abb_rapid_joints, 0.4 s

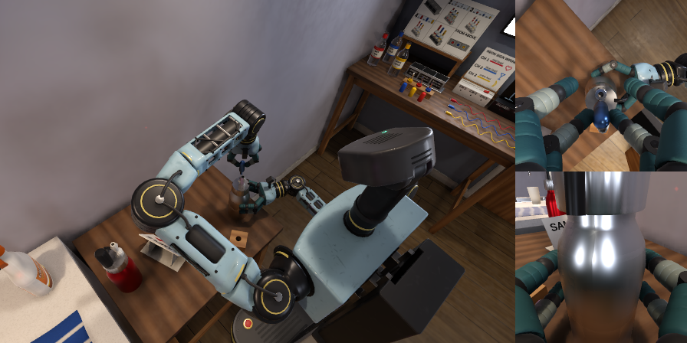R joints -15 -6 -6 111 -106 66 -170, 415 23 93, 37 93 -8, 93 -37 0, 66, tips 19 -41 131, 19 42 131, -19 42 131, -19 -41 131. L joints 115 26 -93 104 105 -81 132, 441 8 285, 19 -15 -97, -59 -81 1, 42, tips 18 29 131, 19 -29 131, -19 -14 132, -19 15 132. Torso joints 741. Base. Camera 1 401 951, 43 -46 -77, -63 -77 11
T_ROB_R: MoveAbsJ [-14.7,-6.4,-6.0,111.5,-105.9,66.1,-170.2], vmax, fine, tool0;
T_ROB_R: g_MoveTo 66.2;
T_ROB_R: Set_thumb [18.5,-40.7,130.6];
T_ROB_R: Set_index [18.6,41.7,131.0];
T_ROB_R: Set_middle [-18.6,42.2,130.5];
T_ROB_R: Set_ring [-18.6,-41.5,131.1];
T_ROB_L: MoveAbsJ [114.7,26.1,-93.3,103.5,104.5,-81.5,131.8], vmax, fine, tool0;
T_ROB_L: g_MoveTo 42.2;
T_ROB_L: Set_thumb [18.4,29.1,131.4];
T_ROB_L: Set_index [18.6,-29.3,131.3];
T_ROB_L: Set_middle [-18.6,-13.7,132.0];
T_ROB_L: Set_ring [-18.6,14.8,132.2];
Set_torso [741.3];
Set_base [0.0,0.0,0.0];

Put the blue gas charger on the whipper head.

T_ROB_R: MoveAbsJ [-14.7,-6.3,-5.9,111.3,-106.1,66.2,-170.2], vmax, fine, tool0;
T_ROB_R: g_MoveTo 51.7;
T_ROB_R: Set_thumb [17.8,-14.6,126.4];
T_ROB_R: Set_index [19.6,3.1,121.3];
T_ROB_R: Set_middle [-19.6,4.1,120.2];
T_ROB_R: Set_ring [-19.6,-3.6,121.2];
T_ROB_L: MoveAbsJ [112.2,25.7,-94.9,103.8,102.6,-79.6,132.1], vmax, fine, tool0;
T_ROB_L: g_MoveTo 42.6;
T_ROB_L: Set_index [18.6,-30.1,131.2];
T_ROB_L: Set_middle [-18.6,-2.3,127.8];
T_ROB_L: Set_ring [-18.6,4.2,128.9];
Set_base [-0.1,-0.1,0.0];
